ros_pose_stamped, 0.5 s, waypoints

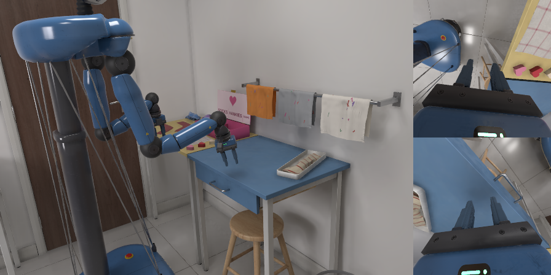R 521 -289 858, 25 -2 -97, -79 57 -22, 38. L 389 236 897, 9 0 -100, 100 0 9, 40. Base. Camera -318 -1520 1431, 48 83 -29, 85 -52 -7
right_pose: {position: {x: 0.5210, y: -0.2888, z: 0.8579}, orientation: {x: -0.456, y: 0.881, z: -0.068, w: 0.106}}
right_gripper: {position: 0.0385}
left_pose: {position: {x: 0.3891, y: 0.2363, z: 0.8971}, orientation: {x: 0.708, y: 0.705, z: 0.031, w: 0.034}}
left_gripper: {position: 0.0404}
base: {forward: 0.0000, left: 0.0000, turn_left: 0.000}

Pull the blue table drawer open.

right_pose: {position: {x: 0.4886, y: -0.2566, z: 0.8259}, orientation: {x: -0.571, y: 0.807, z: -0.092, w: 0.115}}
right_gripper: {position: 0.0355}
base: {forward: 0.0001, left: 0.0000, turn_left: 0.000}
